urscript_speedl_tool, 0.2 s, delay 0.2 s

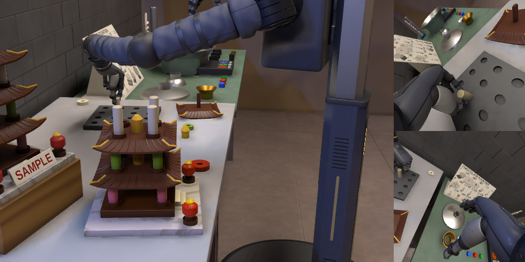R 36 224 1893, 0 100 0, -95 0 32, 96, tips 15 -12 123, 21 106 124, 4 106 125, -13 107 122, -28 104 102. L -268 475 1652, 0 100 0, -28 0 -96, 9, tips 15 -29 124, 15 -61 126, 6 -43 74, -10 -40 66, -22 -39 60. Base. Camera 540, 0 34 94, 100 0 0

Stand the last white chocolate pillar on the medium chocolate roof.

speedl(in_tool([0.000, 0.000, 0.000, 0.00, 0.00, 0.00]), a=5) # right
rq_move(0) # right
set_thumb([0.000, 0.000, 0.000]) # right
set_index([0.000, 0.000, 0.000]) # right
set_middle([0.000, 0.000, 0.000]) # right
set_ring([0.000, 0.000, 0.000]) # right
set_little([0.000, 0.000, 0.000]) # right
speedl(in_tool([0.003, 0.004, -0.051, 0.00, 0.00, 0.00]), a=5) # left
rq_move(255) # left
set_thumb([0.000, 0.000, 0.000]) # left
set_index([0.000, 0.000, 0.000]) # left
set_middle([0.000, -0.001, -0.008]) # left
set_ring([0.000, 0.000, -0.009]) # left
set_little([0.000, 0.000, 0.000]) # left
set_base([0.000, 0.000, 0.00])
